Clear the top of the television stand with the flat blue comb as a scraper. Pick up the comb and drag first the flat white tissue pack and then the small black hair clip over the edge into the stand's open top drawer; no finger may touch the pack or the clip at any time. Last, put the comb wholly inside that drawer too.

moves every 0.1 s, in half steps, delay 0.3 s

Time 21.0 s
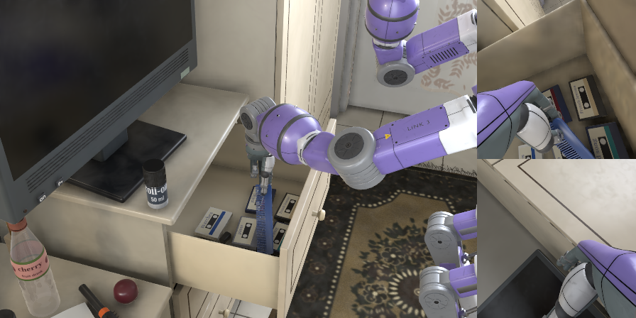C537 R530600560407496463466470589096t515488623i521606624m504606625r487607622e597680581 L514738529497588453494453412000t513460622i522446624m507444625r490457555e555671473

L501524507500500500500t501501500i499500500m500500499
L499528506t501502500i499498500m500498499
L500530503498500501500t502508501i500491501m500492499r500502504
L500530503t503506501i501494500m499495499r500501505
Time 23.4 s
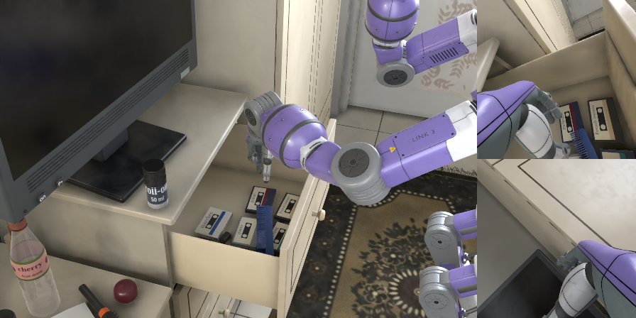C537 R530600560407496463466470589096t515488623i521606624m504606625r487607622e597680581 L514726533501597477510477403042t515482624i524425625m506425625r490460566e555672460

L502426496527476509500t500502500i500498500m500498500e510492448
L502428496526476510500t500507500i500494500m500494500
L502430496526476510500t500502500i500499500m500499500
L502430496526476510500t500507500i500493500m500493500
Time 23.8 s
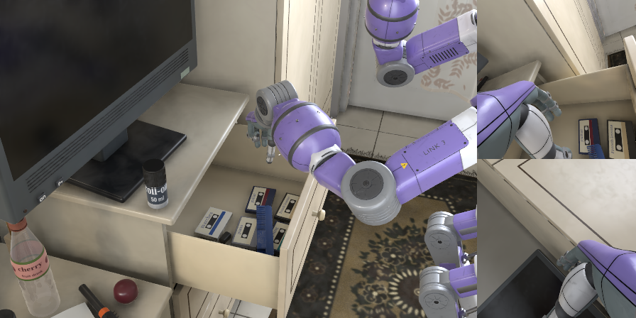C537 R530600560407496463466470589096t515488623i521606624m504606625r487607622e597680581 L514707532497600499527500404053t515487624i524419625m507419625r490460566e557671446

L502428496526476510500t500502500i500498500m500498500
L502432499526478510500t500506500i500493500m500493500
L502436499523480510500t500502500i500498500m500498500
L502452499516484507500t500505500i500495500m500495500
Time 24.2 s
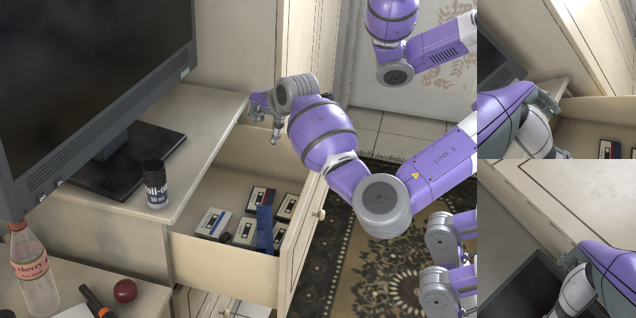C537 R530600560407496463466470589096t515488623i521606624m504606625r487607622e597680581 L514691532487598517544521413063t515492624i524414626m507414625r490460566e560670437

L502470499511490504500
L500486500
L499498498501498502500
L500500500
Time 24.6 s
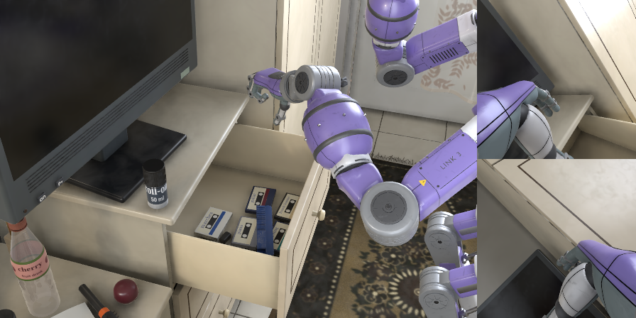C537 R530600560407496463466470589096t515488623i521606624m504606625r487607622e597680581 L514678532477592530554538425073t515497624i524409626m507409625r490460566e562671434

hold
hold
hold
hold
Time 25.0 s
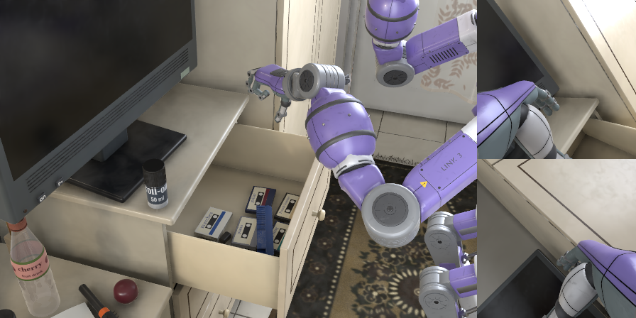C537 R530600560407496463466470589096t515488623i521606624m504606625r487607622e597680581 L514676532475591532555541427078t515499624i524406626m507406625r490460566e562672434

hold
hold
hold
hold
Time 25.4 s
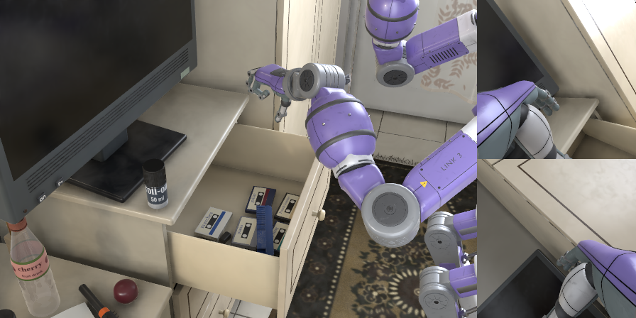C537 R530600560407496463466470589096t515488623i521606624m504606625r487607622e597680581 L514676532475591532555541427078t515499624i524406626m507406625r490460566e562672434

hold
hold
hold
hold
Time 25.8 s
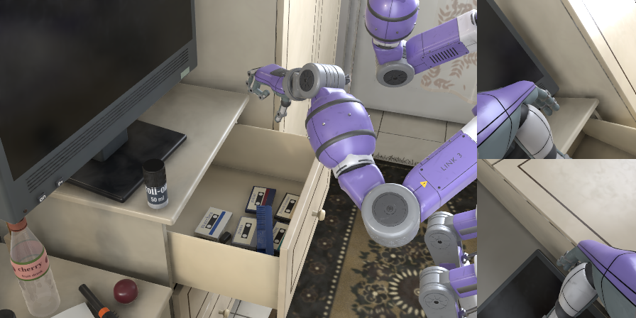C537 R530600560407496463466470589096t515488623i521606624m504606625r487607622e597680581 L514676532475591532555541427078t515499624i524406626m507406625r490460566e562672434

done
